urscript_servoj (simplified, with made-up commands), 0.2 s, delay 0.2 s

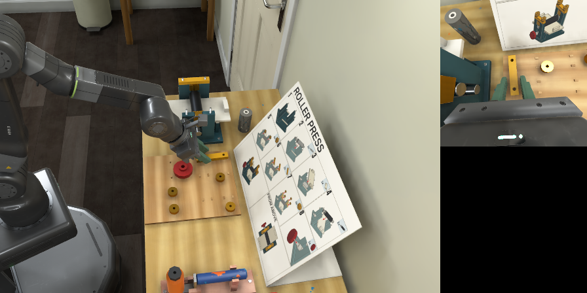R joints 18 24 92 2 29 2, 571 -233 33, 55 -16 -82, -36 -93 -5, 28. Torso joints 227. Base. Camera 198 -833 937, 37 52 -77, 85 -52 5
servoj([0.3175, 0.4169, 1.6077, 0.0345, 0.5043, 0.0401])
rq_move(190)
set_torso([0.227])
set_base([0.000, 0.000, 0.0000])

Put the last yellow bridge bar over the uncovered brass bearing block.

servoj([0.3163, 0.4268, 1.6116, 0.0342, 0.4906, 0.0410])
set_base([0.000, 0.000, 0.0001])
